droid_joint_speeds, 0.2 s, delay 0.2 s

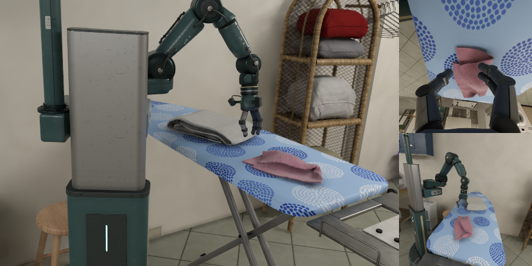R joints 59 23 30 116 -20 32 -19, 137 -440 1003, -17 -9 -98, 70 -72 -6, 43, tips 0 -29 122, 10 28 123, -10 28 124. Torso joints 789. Camera -1167 -163 1385, 95 -8 -29, -6 -100 6

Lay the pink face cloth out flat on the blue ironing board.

[-0.16, 0.08, 0.16, -0.09, -0.17, -0.04, 0.61, 0.60, 0.000, 0.000, 0.000, 0.000, 0.000, 0.000, 0.000, 0.000, 0.000, 0.000]
